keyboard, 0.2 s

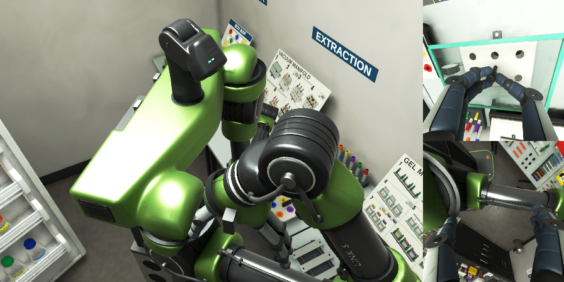R 5 512 284, 0 100 0, 95 0 -30, 126, tips 0 -75 146, 12 74 147, -12 74 147. L 150 1223 1158, 4 98 -17, -26 18 95, 2, tips 0 11 143, 12 -11 145, -12 -7 145. Base. Camera 2148, -5 71 70, 100 7 0

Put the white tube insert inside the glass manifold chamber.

L> z4 thumb 0 9 3 index 0 -10 4 middle 0 -9 3
